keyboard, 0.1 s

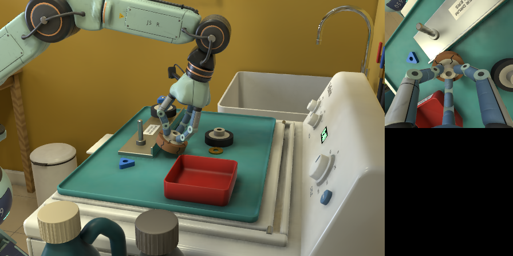R -36 384 913, -33 94 8, 94 32 12, 21, tips 0 -19 146, 16 9 146, -15 9 146. Base. Camera 1379, 0 38 93, 100 -1 0

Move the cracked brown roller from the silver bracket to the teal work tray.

> f1 s4 k1 l4 x15
